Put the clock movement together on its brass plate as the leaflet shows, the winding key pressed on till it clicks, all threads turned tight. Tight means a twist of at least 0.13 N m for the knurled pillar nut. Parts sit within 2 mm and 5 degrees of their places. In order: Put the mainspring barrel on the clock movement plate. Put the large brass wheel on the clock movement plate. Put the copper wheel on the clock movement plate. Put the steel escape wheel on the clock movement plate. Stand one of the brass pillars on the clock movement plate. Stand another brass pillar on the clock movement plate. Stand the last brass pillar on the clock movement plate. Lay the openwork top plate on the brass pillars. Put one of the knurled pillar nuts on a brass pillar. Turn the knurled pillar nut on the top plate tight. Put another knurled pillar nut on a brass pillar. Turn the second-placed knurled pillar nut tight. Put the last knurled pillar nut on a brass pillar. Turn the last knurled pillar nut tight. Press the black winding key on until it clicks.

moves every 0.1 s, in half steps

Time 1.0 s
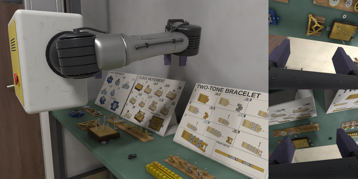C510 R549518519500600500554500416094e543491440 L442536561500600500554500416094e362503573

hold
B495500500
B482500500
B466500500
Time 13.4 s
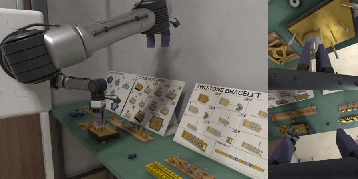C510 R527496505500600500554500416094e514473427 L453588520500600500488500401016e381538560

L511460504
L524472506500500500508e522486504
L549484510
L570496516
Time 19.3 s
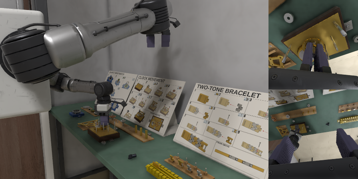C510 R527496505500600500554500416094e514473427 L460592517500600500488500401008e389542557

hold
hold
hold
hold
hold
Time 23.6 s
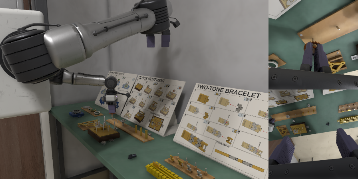C510 R527496505500600500554500416094e514473427 L465590571500600500488500401008e385532562

L498450486
L498456467
L496462440
L493466416
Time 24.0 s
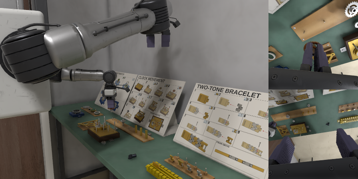C510 R527496505500600500554500416094e514473427 L464581562500600500488500401008e383530563

L491466402
L493468397e504496502
L493472395e511498501
L492476393
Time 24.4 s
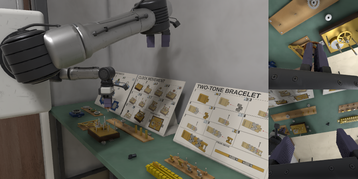C510 R527496505500600500554500416094e514473427 L462574540500600501488501401008e383529563

L490484392
L492494393
L493500397
L494502407
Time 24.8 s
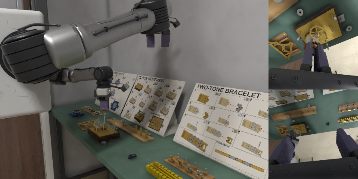C510 R527496505500600500554500416094e514473427 L461573520500600500488500401008e390533561

L495512433
L496522459
L497528481
L500530494
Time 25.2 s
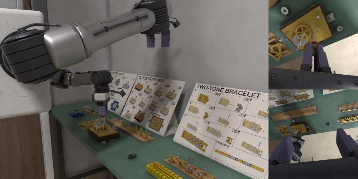C510 R527496505500600500554500416094e514473427 L460578510500600500488500401008e394538559

L500524500
L500516500
L501508502
L501504502
